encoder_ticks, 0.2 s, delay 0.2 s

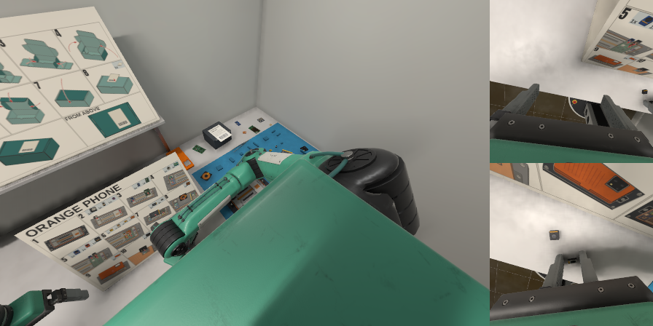R joints 45 15 -90 115 45 -97 69, 315 36 12, 0 0 -100, 48 -88 0, 28. L joints 21 71 -35 137 69 -94 56, 365 334 154, 0 0 -100, 2 -100 0, 110. Torso joints 708. Base. Head -42 53. Camera 109 -47 688, 44 -40 -80, -67 -75 0
2563,2216,1019,3358,2565,944,2835,28,2286,2858,1654,3608,2831,974,2686,110,708,0,0,2048,1573,2654

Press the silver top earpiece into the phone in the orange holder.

2563,2217,1019,3361,2565,943,2836,28,2286,2858,1654,3608,2831,974,2686,110,708,0,0,2048,1573,2654
